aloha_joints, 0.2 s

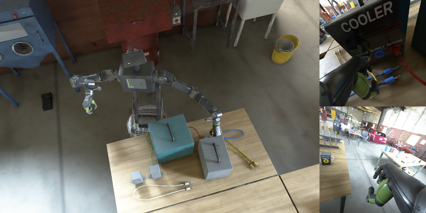R joints 51 78 -11 137 71 -89 72, 403 -300 338, 34 24 -91, 91 -34 25, 16, tips 17 25 106, 17 68 107, 6 44 74, -10 40 66, -22 39 59. L joints 9 58 23 60 68 -66 -12, 430 662 35, 10 -25 -96, -92 -40 1, 14, tips 17 -26 106, 17 -68 108, 6 -43 74, -10 -40 66, -21 -39 59. Torso joints 447. Base. Camera 1311 412 2040, -50 -10 -86, -9 99 -6
[0.166, 1.015, 0.396, 1.051, 1.193, -1.156, -0.202, 0.15, 0.017, -0.026, 0.106, 0.017, -0.068, 0.108, 0.006, -0.043, 0.074, -0.010, -0.040, 0.066, -0.021, -0.039, 0.059, 0.895, 1.366, -0.184, 2.387, 1.239, -1.561, 1.257, 0.16, 0.017, 0.025, 0.106, 0.017, 0.068, 0.107, 0.006, 0.044, 0.074, -0.010, 0.040, 0.066, -0.022, 0.039, 0.059, 0.447, 0.000, 0.000, 0.000]

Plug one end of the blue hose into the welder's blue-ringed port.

[0.031, 0.997, 0.486, 1.197, 1.190, -1.173, -0.131, 0.15, 0.017, -0.026, 0.106, 0.017, -0.067, 0.108, 0.006, -0.044, 0.075, -0.010, -0.040, 0.066, -0.020, -0.039, 0.060, 0.895, 1.367, -0.184, 2.387, 1.240, -1.560, 1.257, 0.16, 0.017, 0.025, 0.107, 0.018, 0.069, 0.108, 0.006, 0.044, 0.075, -0.010, 0.040, 0.066, -0.021, 0.039, 0.059, 0.447, 0.000, 0.000, 0.000]
